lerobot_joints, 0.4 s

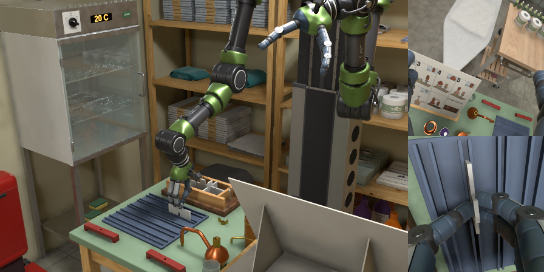R joints -3 14 58 -1 -102 -1, 490 -201 843, 17 1 -99, 98 7 17, 0, tips 0 -9 145, 12 8 147, -12 8 147. L joints 16 12 147 46 -92 113, 548 253 1410, 80 10 -59, 31 -91 28, 126, tips 0 75 145, 12 -74 147, -12 -74 147. Torso joints 832. Base. Camera 1467 817 1626, -69 -63 -36, -67 74 -2
{"right_j1.pos": -2.8, "right_j2.pos": 13.9, "right_j3.pos": 57.9, "right_j4.pos": -0.8, "right_j5.pos": -101.9, "right_j6.pos": -1.4, "right_grip.pos": 0, "right_thumb_x.pos": 0.0, "right_thumb_y.pos": -9.1, "right_thumb_z.pos": 144.9, "right_index_x.pos": 11.5, "right_index_y.pos": 7.7, "right_index_z.pos": 146.8, "right_middle_x.pos": -11.5, "right_middle_y.pos": 8.1, "right_middle_z.pos": 146.5, "left_j1.pos": 15.9, "left_j2.pos": 12.4, "left_j3.pos": 146.9, "left_j4.pos": 45.6, "left_j5.pos": -91.6, "left_j6.pos": 112.6, "left_grip.pos": 100, "left_thumb_x.pos": 0.0, "left_thumb_y.pos": 75.2, "left_thumb_z.pos": 145.4, "left_index_x.pos": 11.5, "left_index_y.pos": -74.0, "left_index_z.pos": 146.5, "left_middle_x.pos": -11.5, "left_middle_y.pos": -74.1, "left_middle_z.pos": 146.5, "t1.pos": 832.1, "forward.pos": 0.0, "left.pos": 0.0, "turn_left.pos": 0.0}

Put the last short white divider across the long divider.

{"right_j1.pos": -2.7, "right_j2.pos": 10.3, "right_j3.pos": 67.8, "right_j4.pos": -2.0, "right_j5.pos": -107.2, "right_j6.pos": -3.9, "right_grip.pos": 0, "right_thumb_x.pos": 0.0, "right_thumb_y.pos": 4.8, "right_thumb_z.pos": 138.6, "right_index_x.pos": 11.5, "right_index_y.pos": -4.8, "right_index_z.pos": 140.8, "right_middle_x.pos": -11.5, "right_middle_y.pos": -2.4, "right_middle_z.pos": 141.7, "left_j1.pos": 15.9, "left_j2.pos": 12.4, "left_j3.pos": 147.0, "left_j4.pos": 45.6, "left_j5.pos": -91.6, "left_j6.pos": 112.6, "left_grip.pos": 100, "left_thumb_x.pos": 0.0, "left_thumb_y.pos": 75.2, "left_thumb_z.pos": 145.4, "left_index_x.pos": 11.5, "left_index_y.pos": -74.1, "left_index_z.pos": 146.5, "left_middle_x.pos": -11.5, "left_middle_y.pos": -74.1, "left_middle_z.pos": 146.5, "t1.pos": 832.1, "forward.pos": -0.1, "left.pos": 0.0, "turn_left.pos": 0.0}
